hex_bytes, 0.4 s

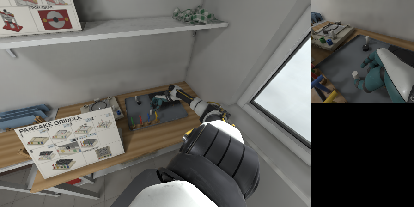R -18 640 573, -53 74 -41, -61 0 79, 21, tips 15 22 124, 15 72 125, 7 44 74, -10 40 66, -22 39 59. Base. Head -49 46. Camera 1556, 0 72 69, 100 0 0

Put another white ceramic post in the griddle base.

7FA805926800800800C6A800800800800800800800800800800800800800800800800800800800800
